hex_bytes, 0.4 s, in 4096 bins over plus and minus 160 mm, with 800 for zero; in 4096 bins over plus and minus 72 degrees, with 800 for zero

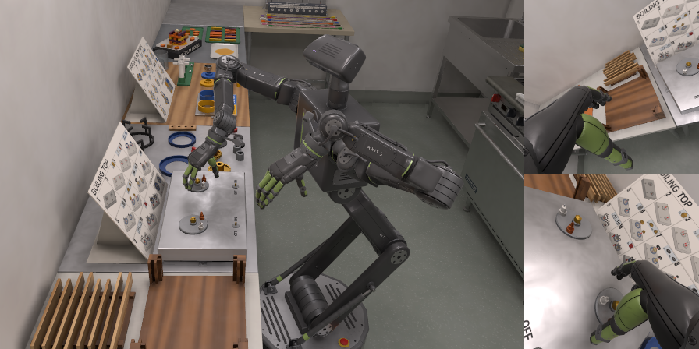R -156 962 1403, 0 100 1, -76 1 -65, 96, tips 15 -13 123, 23 106 124, 6 106 125, -10 40 66, -22 39 60. L 88 707 982, 0 100 0, 96 0 29, 96, tips 15 12 123, 21 -106 124, 4 -106 125, -13 -107 122, -28 -104 102. Base. Camera 1060, 3 55 83, 100 -5 0

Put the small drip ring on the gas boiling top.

5537207D58047FF87D5588019238177FE6E48147FF7128018008008008008008008007FE801800800800000800800800800800800800800800800800800800800800800800800
